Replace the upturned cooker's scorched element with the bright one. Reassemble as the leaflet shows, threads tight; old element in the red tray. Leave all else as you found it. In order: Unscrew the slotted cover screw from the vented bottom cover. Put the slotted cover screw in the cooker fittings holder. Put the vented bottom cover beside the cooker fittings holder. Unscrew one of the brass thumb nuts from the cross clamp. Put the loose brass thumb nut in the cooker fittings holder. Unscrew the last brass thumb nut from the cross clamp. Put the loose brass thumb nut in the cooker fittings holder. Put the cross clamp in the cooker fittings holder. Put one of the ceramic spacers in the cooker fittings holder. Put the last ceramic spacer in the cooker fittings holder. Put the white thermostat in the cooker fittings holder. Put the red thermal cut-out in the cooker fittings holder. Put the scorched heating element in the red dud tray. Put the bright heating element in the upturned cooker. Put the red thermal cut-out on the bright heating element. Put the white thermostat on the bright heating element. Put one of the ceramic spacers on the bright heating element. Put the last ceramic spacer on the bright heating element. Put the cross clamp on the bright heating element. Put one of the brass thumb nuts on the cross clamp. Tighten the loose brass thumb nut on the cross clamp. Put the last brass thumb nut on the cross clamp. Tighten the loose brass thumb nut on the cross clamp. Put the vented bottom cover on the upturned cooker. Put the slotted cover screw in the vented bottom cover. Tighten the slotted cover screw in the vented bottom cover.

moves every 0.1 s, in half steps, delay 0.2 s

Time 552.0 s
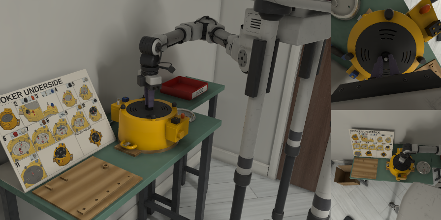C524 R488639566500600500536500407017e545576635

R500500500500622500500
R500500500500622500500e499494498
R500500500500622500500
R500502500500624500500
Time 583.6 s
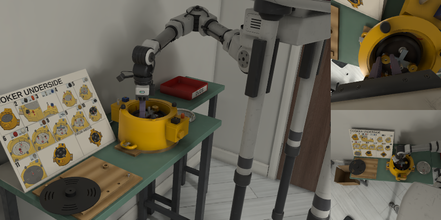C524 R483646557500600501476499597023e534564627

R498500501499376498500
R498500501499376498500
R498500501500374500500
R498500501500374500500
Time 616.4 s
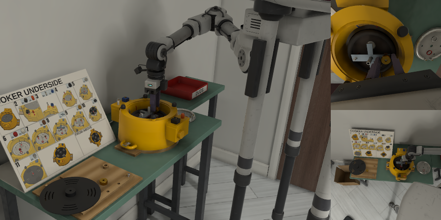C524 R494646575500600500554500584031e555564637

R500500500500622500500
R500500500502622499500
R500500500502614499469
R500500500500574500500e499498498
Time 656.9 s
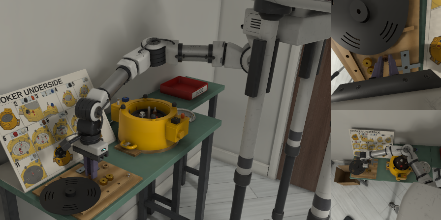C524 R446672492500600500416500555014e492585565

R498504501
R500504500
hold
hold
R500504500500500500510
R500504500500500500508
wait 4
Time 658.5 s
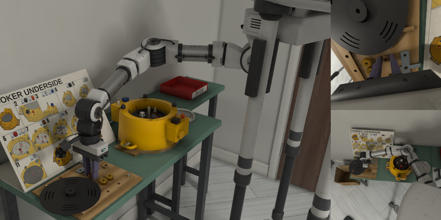C524 R446669492500600500416500555022e492582566

R526398547
R541410569501500497500
R554432592
R560454604
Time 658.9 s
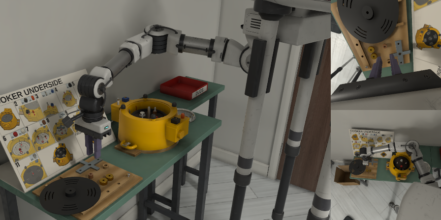C524 R449652497499600500416500555022e494573573

R564472611
R566482614
R566486614502500499500
R566488614
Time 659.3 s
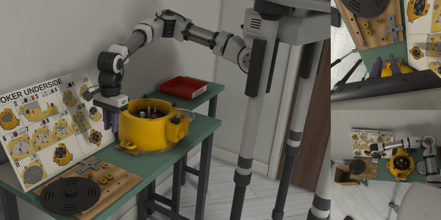C524 R461640517500600500416500555022e504563595

R566486614
R566486614501500497500
R566488614
R565494612
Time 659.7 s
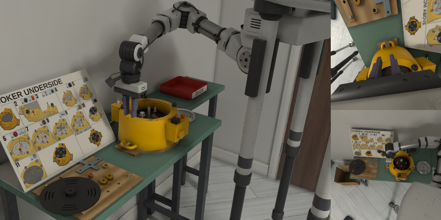C524 R476636544499600500416499555022e527557620

R563510609
R557524601
R539538570
R521542537
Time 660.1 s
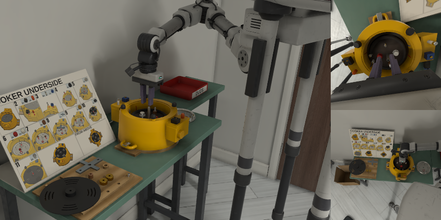C524 R490636567500600500416500555022e551556634

R507530512
hold
hold
hold
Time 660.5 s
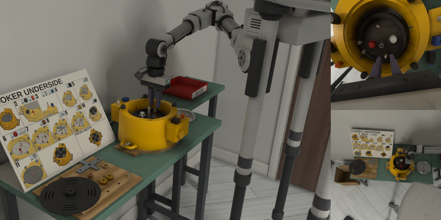C524 R494643574500600500416500555022e555559636

hold
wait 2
R500516500
R500532500
R500536500
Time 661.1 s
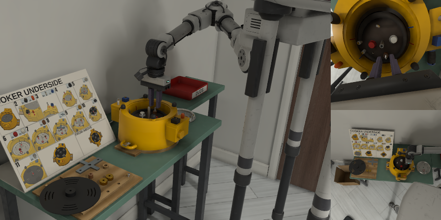C524 R494644574500600500416500555022e554560636

R501530502
R501516502
R500506500
hold
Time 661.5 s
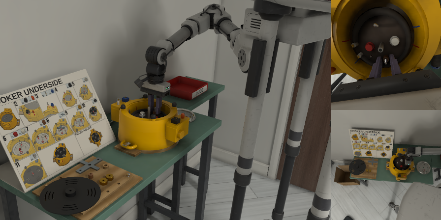C524 R494650574500600500416500555022e553563636

R500500500500500500477
hold
hold
hold
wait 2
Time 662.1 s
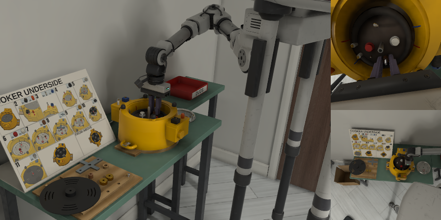C524 R494650574500600500416500555015e553563636

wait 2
R500478500
R499456498
R497442495
R492438486
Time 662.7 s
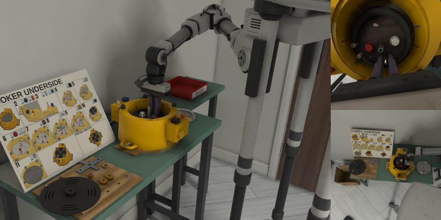C524 R494647574500600500416500555014e554560636

R473444456
R456458421
R443480399
R437496391
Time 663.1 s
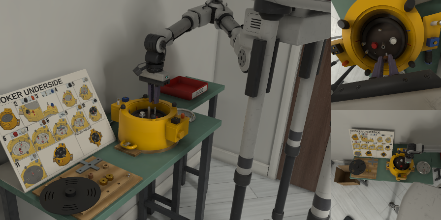C524 R490636568500600500416500555014e546555631

R436508389
R437514391
R437516391
R437516391
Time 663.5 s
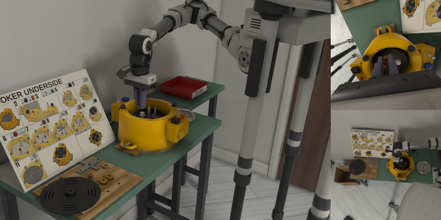C524 R479635548501600501416500555014e528556620

R437516391
R437518391
R438526393497500502500
R441540398
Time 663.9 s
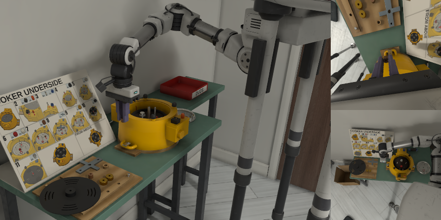C524 R464639523501600501416501555014e505561596

R447562410
R454582425
R466598448
R479602471
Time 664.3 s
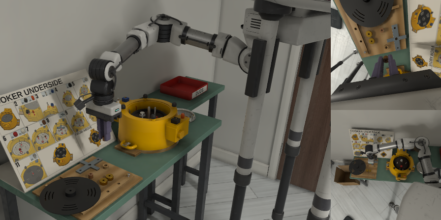C524 R453649502501600500416501555014e495571576

R490584490499500503500
R496558500
R499536503
R499524503
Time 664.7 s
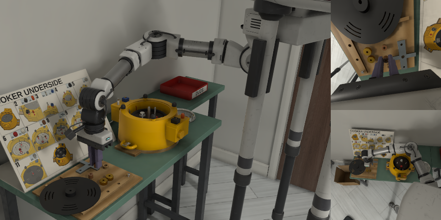C524 R449668496500600500416500555014e493582570

R498512501
R500504500
hold
hold
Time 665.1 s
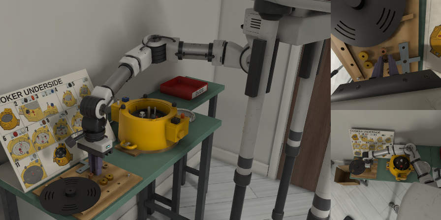C524 R449672497500600500416500555014e493583570

R500502500500500500510
R500502500500500500508
hold
hold
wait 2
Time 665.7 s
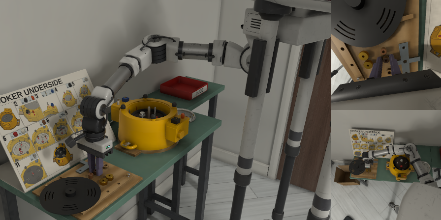C524 R449672497500600500416500555022e493583570

hold
hold
R500478500
R501450502500498500500
R506418510500494500500
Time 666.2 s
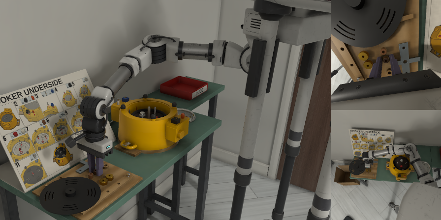C524 R449671497500600500416500555022e493582570

R513400523500486500503
R522398547500472500500
R533408571502456499500
R542430596502442499500
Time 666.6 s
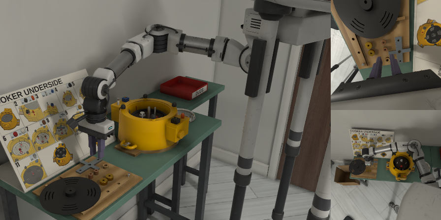C524 R451652502499600500411500545025e495571578

R549452608502434499500
R552472618502430499500
R553480619501426497500
R554482621501426497500
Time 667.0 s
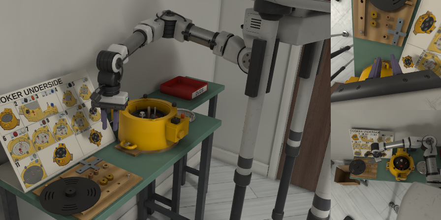C524 R461640523499600500400499502025e506564599

R554484621502426499500
R554486621502426499500
R551492620501426497500
R548506615499430498500
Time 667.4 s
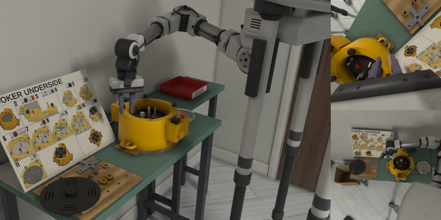C524 R470636545499600500410499456025e519562615

R544522604500436500500
R533538571502456499500
R516542537502478499500
R505530513502492499500
